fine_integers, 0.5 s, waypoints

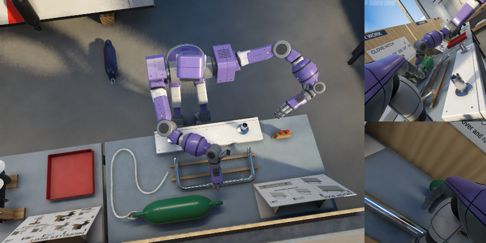R 681 65 76, 6 0 -100, 100 0 6, 49, tips 15 15 125, 21 78 125, 4 79 125, -12 79 122. L 363 491 184, 21 -45 -87, -37 78 -50, 96, tips 15 12 123, 21 -106 124, 4 -106 125, -13 -107 122. Base. Camera 936 -122 1689, -37 2 -93, 14 99 -3
68061,6516,7568,21944,21881,633,4889,1516,1462,12462,2093,7773,12545,407,7931,12537,-1241,7869,12167,36296,49067,18388,-6361,28624,-7672,9600,1506,1203,12307,2107,-10570,12422,398,-10623,12529,-1253,-10690,12155,0,0,0

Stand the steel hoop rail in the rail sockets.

69404,6484,1080,22364,22325,-371,4408,1502,1688,12486,2094,7602,12548,410,7617,12520,-1241,7664,12168,36271,49080,18399,-6360,28621,-7684,9600,1502,1196,12309,2112,-10563,12425,398,-10616,12531,-1257,-10692,12153,-22,8,-2
